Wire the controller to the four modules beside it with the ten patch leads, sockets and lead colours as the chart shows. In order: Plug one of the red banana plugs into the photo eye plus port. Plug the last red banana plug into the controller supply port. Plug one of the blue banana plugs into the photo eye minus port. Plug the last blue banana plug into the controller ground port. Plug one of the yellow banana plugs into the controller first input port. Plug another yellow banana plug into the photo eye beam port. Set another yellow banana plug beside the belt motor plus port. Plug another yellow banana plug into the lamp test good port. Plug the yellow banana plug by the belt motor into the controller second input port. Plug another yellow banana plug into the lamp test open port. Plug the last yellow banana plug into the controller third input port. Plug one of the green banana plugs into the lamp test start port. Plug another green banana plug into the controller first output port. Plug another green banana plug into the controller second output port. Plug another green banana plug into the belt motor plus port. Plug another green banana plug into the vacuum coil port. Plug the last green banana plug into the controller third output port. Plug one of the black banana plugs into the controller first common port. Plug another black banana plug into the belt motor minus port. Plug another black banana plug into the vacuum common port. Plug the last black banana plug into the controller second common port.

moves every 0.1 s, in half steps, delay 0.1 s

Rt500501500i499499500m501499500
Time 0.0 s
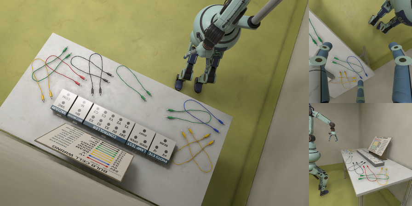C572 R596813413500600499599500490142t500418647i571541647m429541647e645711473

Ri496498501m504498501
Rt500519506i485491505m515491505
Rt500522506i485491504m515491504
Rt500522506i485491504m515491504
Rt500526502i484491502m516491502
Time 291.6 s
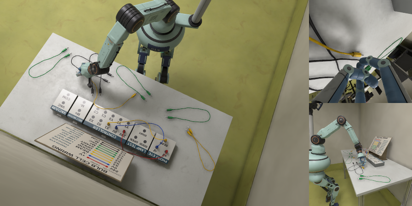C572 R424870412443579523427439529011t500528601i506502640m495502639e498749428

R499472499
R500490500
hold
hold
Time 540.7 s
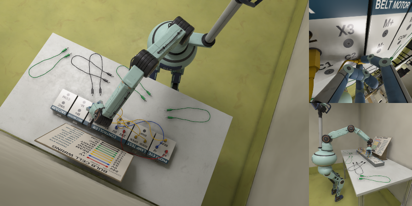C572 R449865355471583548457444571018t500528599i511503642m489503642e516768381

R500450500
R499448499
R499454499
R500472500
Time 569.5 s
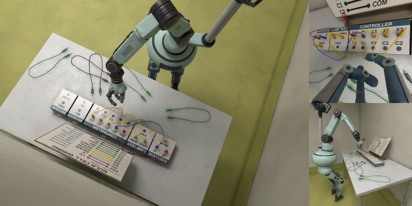C572 R488838352508584447443548567033t500528602i520511647m481511647e533723416

R585496485524482524500
R585498485526482525500
R586498486526482522500
R585500485524482521500
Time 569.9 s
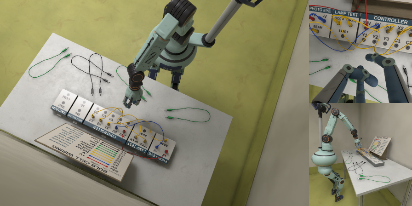C572 R507837350498593464427523565033t500528602i520511647m481511647e548718417

R585504485526480522500
R585506485524480524500
R585508485524482524500
R586512486524482524500
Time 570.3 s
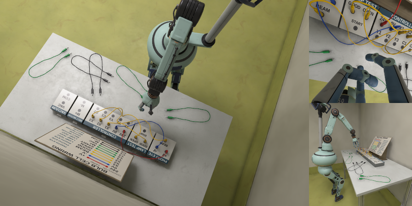C572 R526838347485597481417498555033t500528602i520511647m481511647e557717417

R585520485524482524500
R585526485524482524500
R586536483524482524500
R585546485524482524500
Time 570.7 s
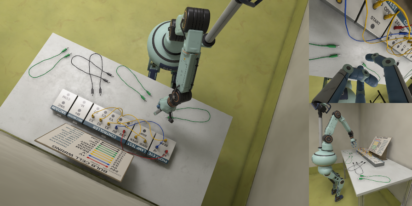C572 R547844344466594497413470539033t500528602i520511647m481511647e567722404

R580560489524482524500
R573568491523484522500
R564572489520484520500
R551568491519486515500
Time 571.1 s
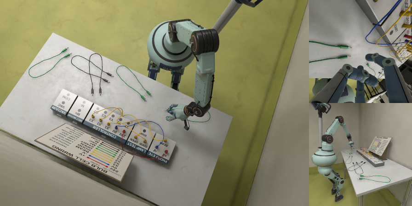C572 R561856342451587507416451523033t500528602i520511647m481511647e576732391

R528562497511492508500
R508550500504496504500
R499528501
R499510501
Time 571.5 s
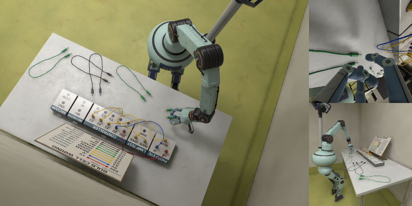C572 R566869341445583511418444514033t500528602i520511647m481511647e584744380

hold
hold
R504522513499488499500
R509544523499480499500
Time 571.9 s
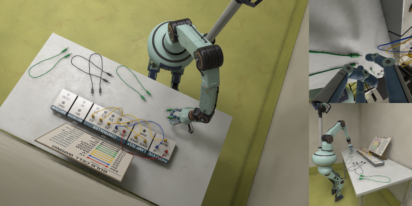C572 R566870341445583510418444513033t500528602i520511647m481511647e584745379

R507546515500486500500
R503538506500494500500
R500520500
R499506501
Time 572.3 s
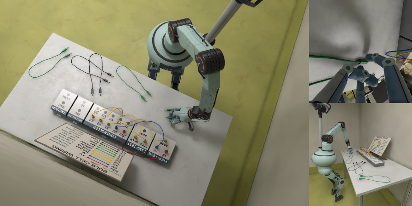C572 R568879344444583505417444506033t500528602i520511647m481511647e587749377

hold
hold
Ri493496500m506497500
Ri487493493m513493493
Ri487493493m513493493
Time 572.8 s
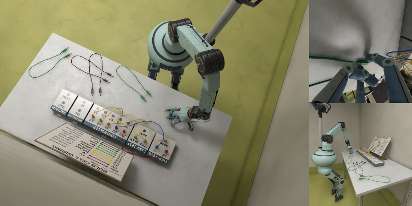C572 R567879344445583504417444506031t500528602i519510647m482510647e587749377

Ri487493493m513493493
Ri487494492m513494492
hold
Ri487497492
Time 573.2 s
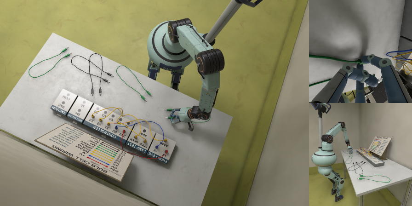C572 R567879344444583504417444506019t500528602i512503643m489504643e587749377

Rt500500498i487499493m512497493
Rt500500497
hold
hold
hold
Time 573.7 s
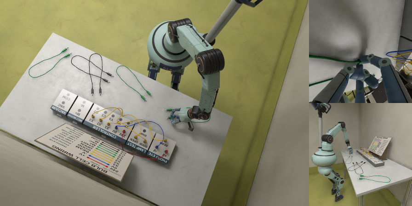C572 R567879344444583504417444506018t500528599i512502642m489504642e587749377

R501488499
R501472499
R500458500
R500450500
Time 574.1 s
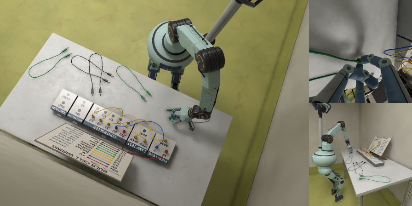C572 R568875344445583504417444506018t500528599i511502642m490503642e586747378

R500448500
R500454500
R499472499
hold
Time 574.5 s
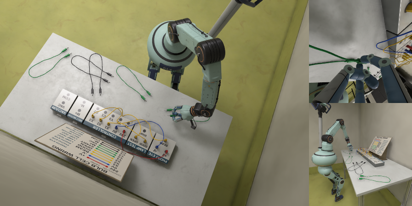C572 R568864344445583504417445506018t500528599i511502642m490503642e584739384

hold
hold
hold
hold
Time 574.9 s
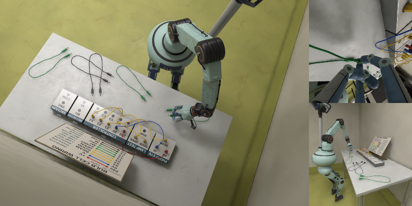C572 R567864344445583504417444506017t500528599i511502642m490503642e584739385

R497496497509486503500
R491494494516470504500
R489494494517466505500
R487492493517466505500
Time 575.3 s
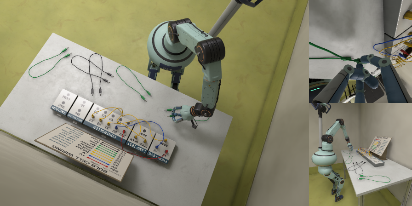C572 R566863343442582502419443490017t500528599i511502642m490503642e584739385

R490492493517466505500
R490494493517466505500
R490494493518466507500
R491492494518468507500
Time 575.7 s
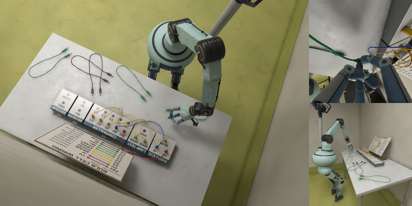C572 R564861342439579498427443462018t500528599i511502642m490503642e584738385

R491494494520468508500
R491494494520468508500
R491494494520468508500
R491494494520468508500
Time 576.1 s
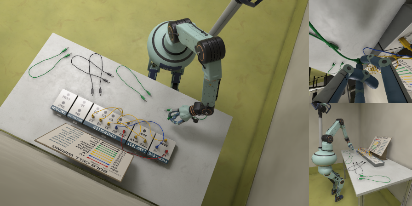C572 R562860340435576494443447437018t500528599i511502642m490503642e584738385

R491494494520468508500
R491494494520470508500
R491494494520470508500
R491494494521470510500
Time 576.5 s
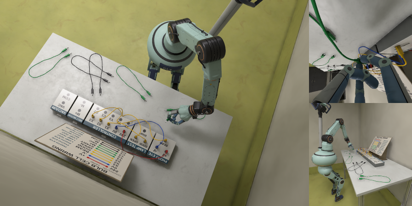C572 R560858339433573490464455418018t500528599i511502642m490503642e584738386

R491494494521470510500
R491496494521470510500
R491496494523470511500
R491496494523470511500
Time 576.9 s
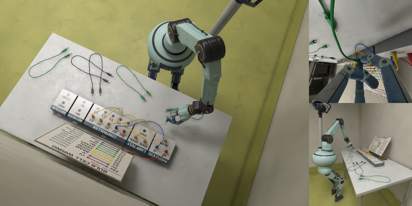C572 R557857338430570485488468406018t500528599i511502642m490503642e584738386

R491494494521470510500
R493494496521470510500
R493494496523470511500
R491496494521472512500
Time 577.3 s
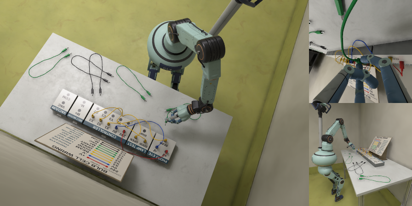C572 R556856336429567481512485402018t500528599i511502642m490503642e584738386

R491496494523472514500
R491494494524472512500
R491494494524472512500
R491494494521472512500
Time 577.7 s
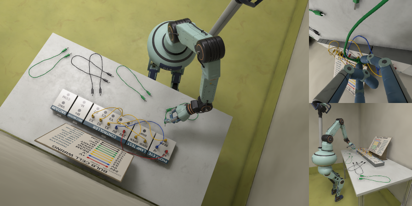C572 R554855335427564477533504406018t500528599i511502642m490502642e584738386

R491496494523472514500
R491496497523474514500
R491496497523474514500
R491494494524472515500
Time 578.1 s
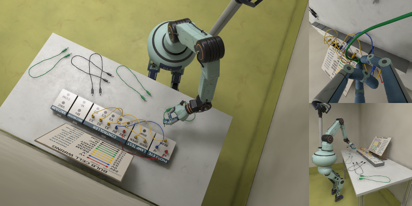C572 R552854334426561472551524417018t500528599i511502642m490502642e583738386

R491494494524474515500
R491494494523474514500
R490496493523474514500
R489496494524474515500
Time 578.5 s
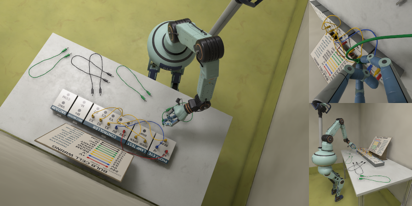C572 R550852332425558468562544435018t500528599i511502642m490502642e583737386

R490496496523474517500
R491494494523474517500
R491494494524476518500
R489494494524476518500
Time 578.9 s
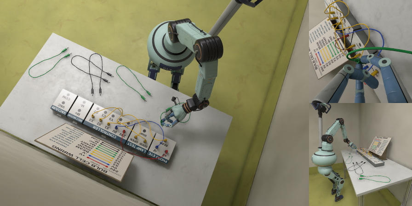C572 R547851331425555463566563458018t500528599i511502642m490502642e582737386

R489496494526476517500
R490496493523476517500
R490496493524476518500
R489496494524478518500
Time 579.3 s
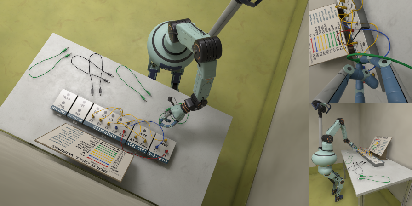C572 R545850329425552459562577483018t500528599i511502642m490503642e581737385

R487496493524478518500
R487498490524476518500
R487502493524478518500
R484506493523480520500
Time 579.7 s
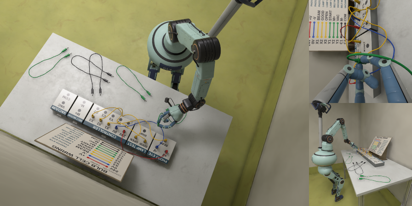C572 R542849328425549456551586509018t500528599i511502642m490503642e579737385

R477514486513492513500
R472522483504502504500
R480516489501504501500
hold
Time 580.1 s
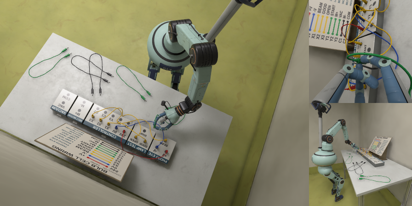C572 R537853325423547457544588519018t500528599i511502642m490503642e577741381

hold
hold
hold
hold
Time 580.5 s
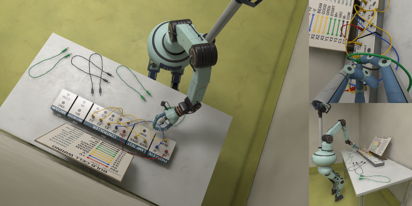C572 R537853325423547457544588519018t500528599i511502642m490503642e577742381

hold
hold
hold
hold
